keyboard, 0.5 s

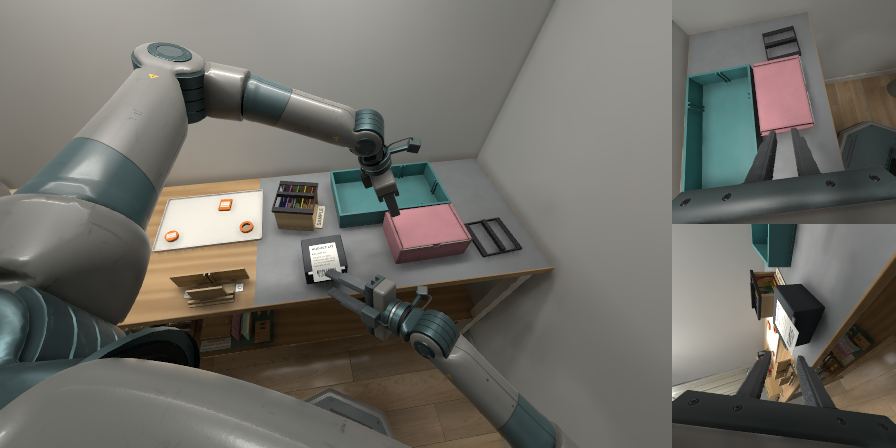R -8 618 304, -73 36 58, 8 89 -44, 46. L 153 548 494, 37 93 8, 14 3 -99, 27. Base. Head 21 51. Camera 730, 0 78 62, 100 0 0

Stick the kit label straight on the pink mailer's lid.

R> a4 f15 w29 x18
